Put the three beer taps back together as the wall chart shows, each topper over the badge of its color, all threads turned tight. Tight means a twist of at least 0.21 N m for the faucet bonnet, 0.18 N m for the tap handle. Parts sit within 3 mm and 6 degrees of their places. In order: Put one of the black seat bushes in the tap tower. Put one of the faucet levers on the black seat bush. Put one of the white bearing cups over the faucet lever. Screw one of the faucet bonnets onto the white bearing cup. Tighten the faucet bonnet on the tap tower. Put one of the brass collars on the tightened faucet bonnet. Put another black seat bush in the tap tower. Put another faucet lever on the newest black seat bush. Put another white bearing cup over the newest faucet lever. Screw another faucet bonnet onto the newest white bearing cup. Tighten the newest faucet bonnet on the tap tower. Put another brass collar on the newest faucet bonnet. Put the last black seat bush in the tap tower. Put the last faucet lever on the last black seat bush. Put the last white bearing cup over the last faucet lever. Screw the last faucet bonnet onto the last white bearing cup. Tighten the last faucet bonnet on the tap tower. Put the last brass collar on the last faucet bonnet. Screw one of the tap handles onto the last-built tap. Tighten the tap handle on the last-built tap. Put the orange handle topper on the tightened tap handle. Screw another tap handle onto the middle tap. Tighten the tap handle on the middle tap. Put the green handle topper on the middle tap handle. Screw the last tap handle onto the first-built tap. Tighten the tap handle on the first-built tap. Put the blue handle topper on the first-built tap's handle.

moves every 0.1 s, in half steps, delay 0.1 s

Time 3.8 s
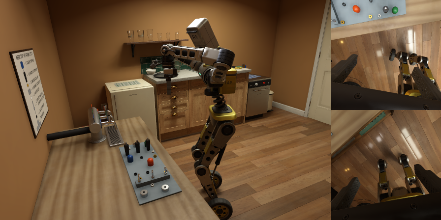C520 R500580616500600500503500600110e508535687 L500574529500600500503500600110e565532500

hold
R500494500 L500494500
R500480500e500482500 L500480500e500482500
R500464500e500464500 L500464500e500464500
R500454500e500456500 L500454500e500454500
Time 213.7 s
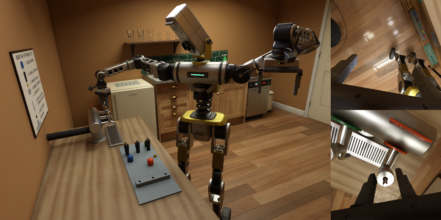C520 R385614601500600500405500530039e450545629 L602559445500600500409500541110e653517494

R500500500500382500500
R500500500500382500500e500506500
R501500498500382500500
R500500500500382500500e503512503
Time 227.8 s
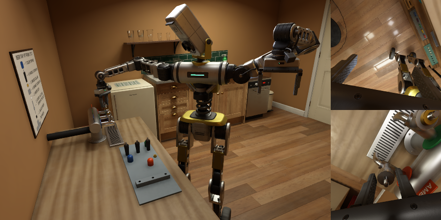C520 R385615601500600500477500403039e450548629 L602560445500600500409500541110e653517494

R500500500500390500500
R500502500500390500500e498506499
R500500500500390500500
R500498500500390500500e503510503
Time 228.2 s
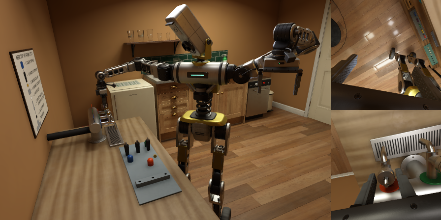C520 R385615601500600500557500418039e450549629 L602560445500600500409500541110e653518494

R500500500500390500500
R500502500500390500500
R500502500500390500500e500504500
R500500500500390500500
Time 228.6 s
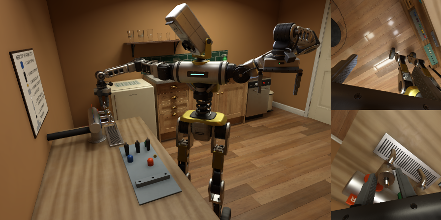C520 R385615601500600500597500477039e450549629 L602560445500600500409500541110e654517494

R499498502500390500500e500504500
R500498500500398500500
R500500500500436500500
hold
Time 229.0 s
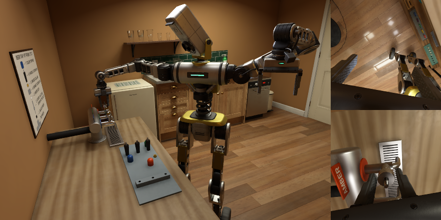C520 R385615601500600500583500555039e450550630 L602560445500600500409500541110e653517494

hold
R500500500500500500500
hold
R500500500500500500461
hold
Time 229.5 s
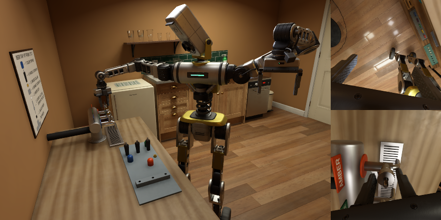C520 R385615601500600500577500563038e450550629 L602560445500600500409500541110e653517494

hold
hold
R500500500500508500500
R500500500500548500500e498502499
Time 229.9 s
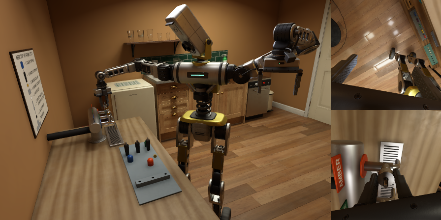C520 R385615601500600500579500561031e450550629 L602560445500600500409500541110e653517494

R500500500500588500500
R500500500500606500500e498500499
R500500500500612500500
R500500500500612500500e498500499
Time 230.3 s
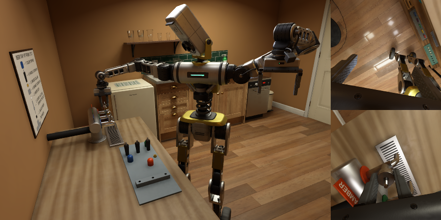C520 R385615601500600500600500491031e450550630 L602560445500600500409500541110e653517494

R498500499500610500500
R498500499500612500500
R498500499500612500500e500500500
R498500499500612500500
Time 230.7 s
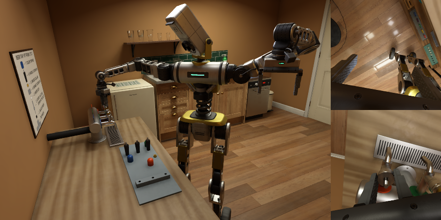C520 R385615601500600500560500420031e450549629 L602560445500600500409500541110e653517494

R498500499500612500500
R497500501500610500500e499494497
R497500501500610500500
R497500501500612500500e500498500
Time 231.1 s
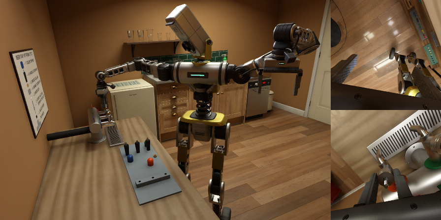C520 R385615601500600500480500402031e450548629 L602560445500600500409500541110e653518494

R497500501500612500500
R497500501500612500500e500498500
R500500500500614500500
R500500500500614500500
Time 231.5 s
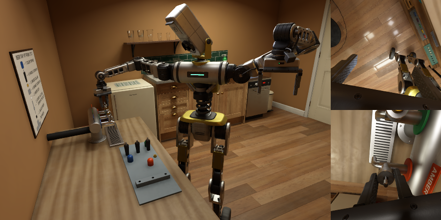C520 R385615601500600500419500441031e450547629 L602560445500600500409500541110e653517494

R500500500500612500500e497492497
R500500500500614500500
R498500499500614500500e502500501
R498500499500612500500
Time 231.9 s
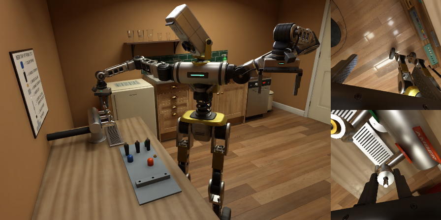C520 R385615601500600500405500531032e450546629 L602560445500600500409500541110e653517494

R498500499500606500500
R498500499500568500500
hold
R499500502
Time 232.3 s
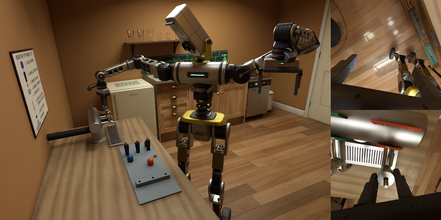C520 R385615601500600500431500573031e449544628 L602560445500600500409500541110e653517494

hold
R499500502500502500511
hold
hold
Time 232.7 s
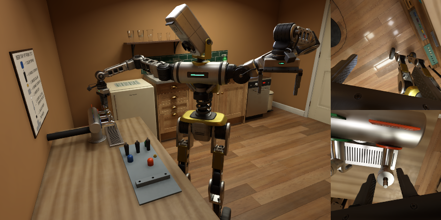C520 R385615601500600500432500573042e449544628 L602560445500600500409500541110e653517494

hold
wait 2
R500500500500454500500e501510503
R500500500500406500500
R500500500500390500500
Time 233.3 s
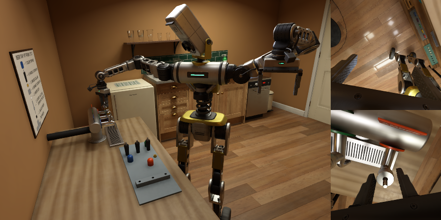C520 R385615601500600500411500546042e450545629 L602560445500600500409500541110e653517494

R500500500500390500500e501510503
R500500500500390500500
R500500500500398500460
R500500500500436500460
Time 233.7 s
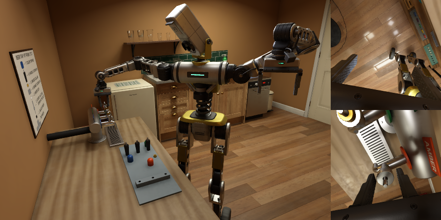C520 R385615601500600500406500467031e450546629 L602560445500600500409500541110e653517494

R501500498500478500469
R501500498
hold
hold
R501500498500512500500
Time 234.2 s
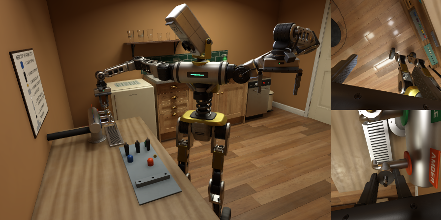C520 R385615601500600500409500458030e450546629 L602560445500600500409500541110e653517494

R501500498500524500500e498504499
R501500498500522500500
hold
hold
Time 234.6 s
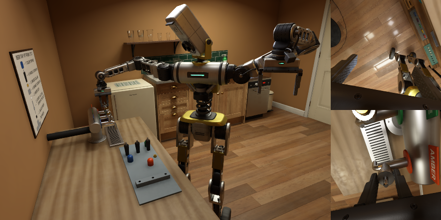C520 R385615601500600500405500468031e450547629 L602560445500600500409500541110e653517494

hold
R500500500500502500511
hold
hold
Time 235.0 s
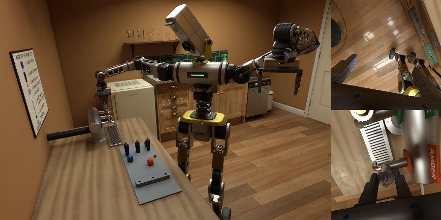C520 R385615601500600500405500469042e450547629 L602560445500600500409500541110e653517494

hold
hold
hold
R500484500
R501466498500494500500
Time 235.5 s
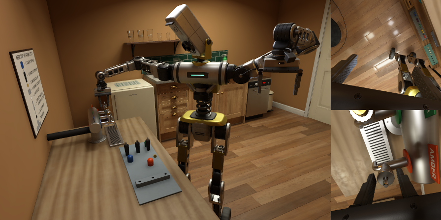C520 R385614601500600500405500469041e450546629 L602560445500600500409500541110e653517494

R511442489500458500500
R525428473500418500497e514494509
R551448444500400500500e519500513
R574478416500398500500e515498510
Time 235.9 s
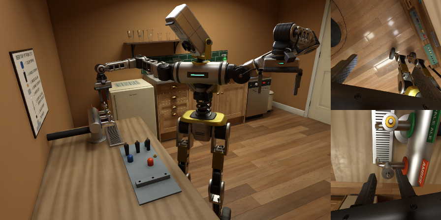C520 R389602596499600500425500433038e452545630 L602559445500600500409500541110e653517494

R587500404501398498500e507504505
R589510405501400498497
R587518404498400499500
R588524402498398499500
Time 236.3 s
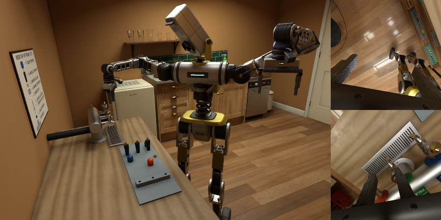C520 R410602574499600500503500400035e453545631 L602560445500600500409500541110e653517494

R587528404499398497500e464512476
R587532404499398497497e451520465
R584534405501400498500
R584536407500400500500
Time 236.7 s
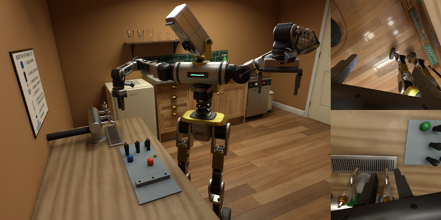C520 R429609553499600501573501431032e443548623 L602559445500600500409500541110e653517494

R584542407498400499500
R583544409499406497500
R582546411499442497500
R580550412500482500497
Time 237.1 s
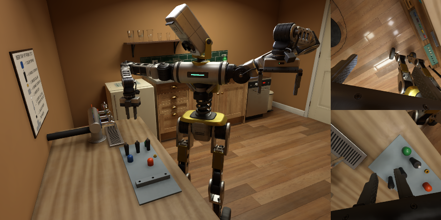C520 R445617535500600500599500486032e431551608 L602560445500600500409500541110e653517494

R579556414500500500497
R577560413e473550360
R576564417e491550364
R570568421
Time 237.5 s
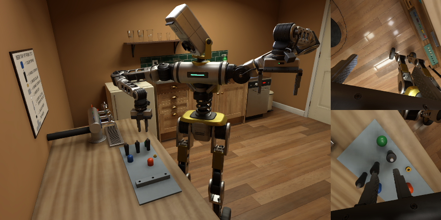C520 R464632514500600501599500489029e421565570 L602560445500600500409500541110e653517494

R561576433498500499500
R550576446
R529558468
R512538485
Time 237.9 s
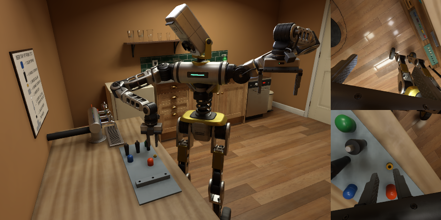C520 R475647502500600500599500489029e426576552 L602560445500600500409500541110e653517494

R503520497
hold
hold
hold
R500520500
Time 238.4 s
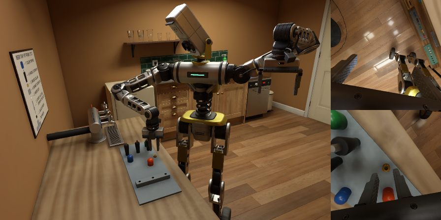C520 R476650502500600500599500489029e426577552 L602560445500600500409500541110e653517494

R500540500
R500544500
R503538499
R502522501
